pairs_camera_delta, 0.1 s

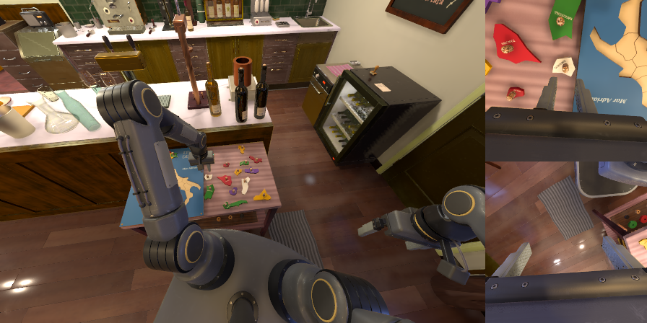R 391 209 439, 0 59 81, -96 -22 17, 110. L -191 41 832, 0 59 81, -99 9 -7, 27. Base. Camera 766, 0 -59 -81

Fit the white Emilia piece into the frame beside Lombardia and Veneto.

R: position x=+0 y=+0 z=+0 | L: position x=+72 y=+10 z=-8 rotation rx=+0.0 ry=-7.7 rz=-11.1 | base forward=+0 left=+0 turn_left=+0.0
